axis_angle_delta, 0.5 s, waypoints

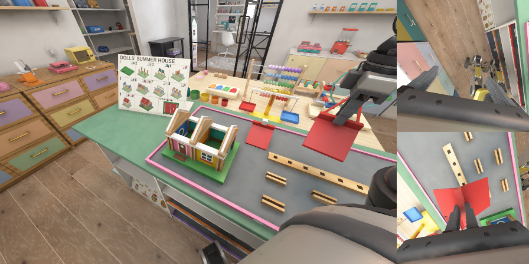R 217 -500 228, 0 0 -100, -42 91 0, 13. L 243 322 318, 0 0 -100, 0 -100 0, 110. Base. Head -25 42. Camera 116 -36 437, 67 -31 -67, -42 -91 0

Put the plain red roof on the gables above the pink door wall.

right position: 11.5 14.6 4.8; rotation: 0.02 0.05 1.00 5.0; gripper: 0.0
left position: 0.0 0.0 0.0
base: 0.0 0.0 0.0
